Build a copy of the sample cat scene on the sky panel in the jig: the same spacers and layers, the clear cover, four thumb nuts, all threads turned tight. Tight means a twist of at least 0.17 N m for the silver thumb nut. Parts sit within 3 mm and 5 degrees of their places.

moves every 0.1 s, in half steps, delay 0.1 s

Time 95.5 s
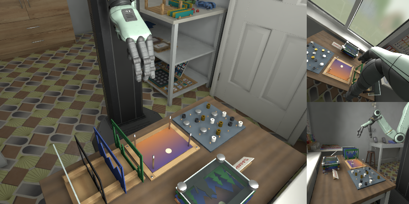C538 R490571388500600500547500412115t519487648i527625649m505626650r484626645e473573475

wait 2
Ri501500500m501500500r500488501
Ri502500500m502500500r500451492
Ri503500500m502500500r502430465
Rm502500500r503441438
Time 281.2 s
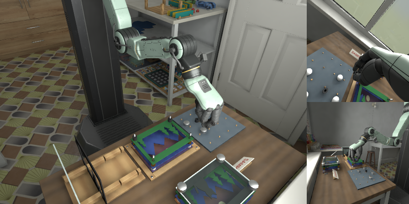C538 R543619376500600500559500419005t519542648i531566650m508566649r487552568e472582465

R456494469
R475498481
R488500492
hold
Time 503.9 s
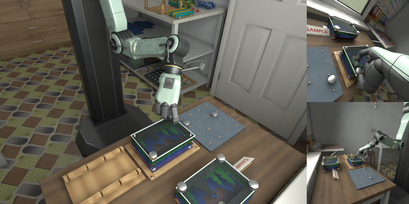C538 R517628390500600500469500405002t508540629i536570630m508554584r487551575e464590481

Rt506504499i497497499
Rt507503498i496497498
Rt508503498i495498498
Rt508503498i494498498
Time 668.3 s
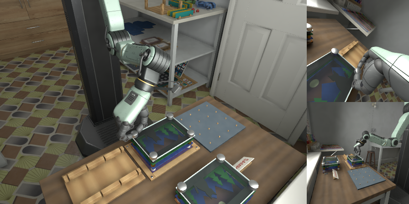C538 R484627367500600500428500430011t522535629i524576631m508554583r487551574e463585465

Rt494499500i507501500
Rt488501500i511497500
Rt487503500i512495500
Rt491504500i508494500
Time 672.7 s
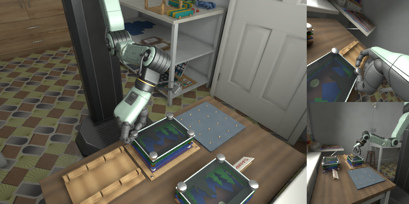C538 R484627367500600501428500430010t510535628i536576631m508554583r487551574e463585465

Rt504507499i496493498
Rt505507499i495493498
Rt505504499
Rt506503499i496496498
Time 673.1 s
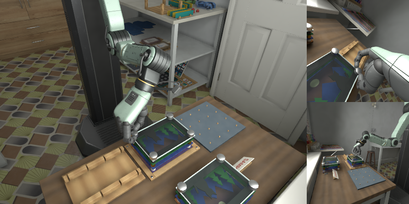C538 R484627367500600500428500430002t509541629i536570630m508554583r487551574e463585465

Rt507503499i496497498
Rt507503498i494497498
Rt508503498i494497498
Rt509503497i494497497
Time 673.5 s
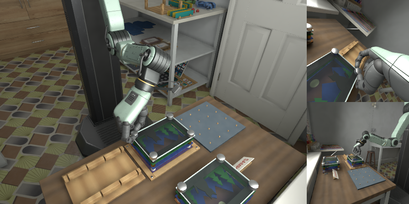C538 R484627366500600500428500430005t512539629i533572631m508554583r487551574e463585465

Rt509504497i495496497
Ri495495497
Rt505505498
Rt502498500i499501500
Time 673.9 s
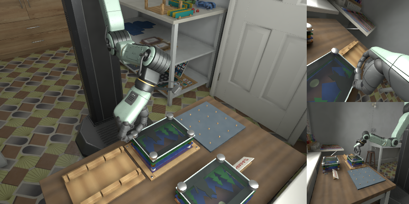C538 R484627367500600500428500430009t521537629i525575631m508554583r487551574e463585465

Rt501497500i500504500
Rt499498500i501504500
Rt495499500i506502500
Rt489501500i510498500
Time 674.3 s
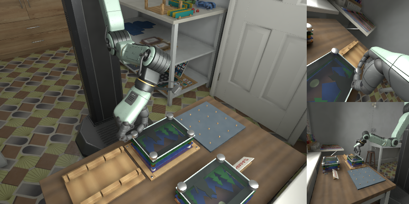C538 R484627367500600500428500430013t522534629i524579631m508554583r487551574e463585465

Rt487503500i513495500
Rt490504499i509494499
Rt496505499i503494499
Rt502507499i497493498
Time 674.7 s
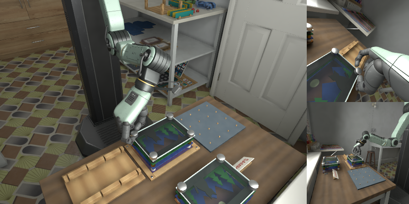C538 R484627367500600501428500430009t509536629i538575631m508554583r487551574e463585465

Rt505508499i495492498
Rt506505500i496495499
hold
Rt506503499i496497498
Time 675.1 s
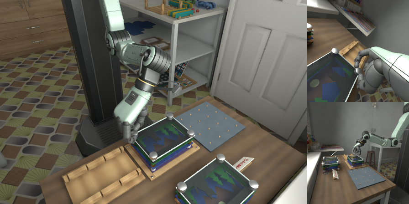C538 R484627366500600500428500430002t509541629i536570631m508554583r487551574e463585465

Rt507503498i495497497
Rt508503498i494497497
Rt509503497i494496497
Rt508504498i494496498
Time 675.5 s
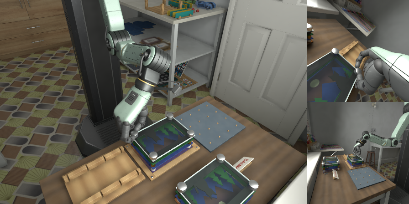C538 R484627366500600500428500430006t514538629i532573631m508554583r487551574e463585465

Rt507504497i495495497
Rt506505498
Rt503499500i498500499
Rt501498500i499503500
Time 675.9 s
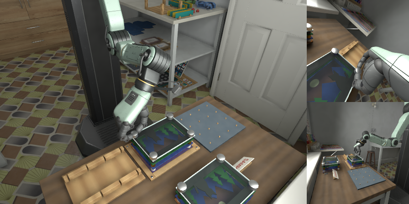C538 R484627367500600500428500430009t522537629i524575631m508554583r487551574e463585465

Rt500497500i500504500
Rt497498500i504502500
Rt491500500i508500500
Rt487502500i512496500
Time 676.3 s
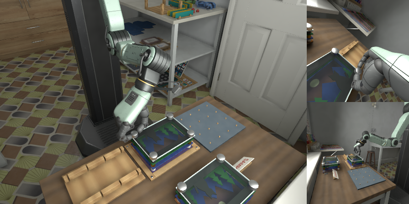C538 R484627367500600501428500430014t522534629i525579631m508554583r487551574e463585465

Rt488504500i511495500
Rt494505499i506494499
Rt500507499i499493498
Rt504508499i495492498
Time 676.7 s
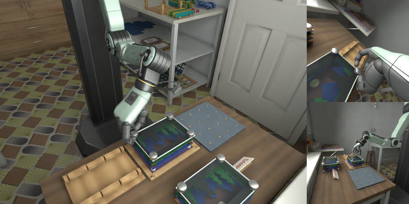C538 R484627367500600501428500430007t508537629i538574631m508554583r487551574e463585465

Rt506506499
hold
Rt506503499i497496498
Rt506503499i495497498
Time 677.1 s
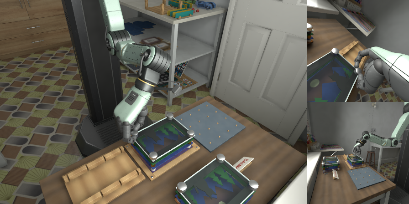C538 R484627367500600500428500430002t510541629i536570631m508554583r487551574e463585465

Rt507502498i494497497
R500502500t509503498i494497498
Rt509503497i494496497
Rt508504498i495496498
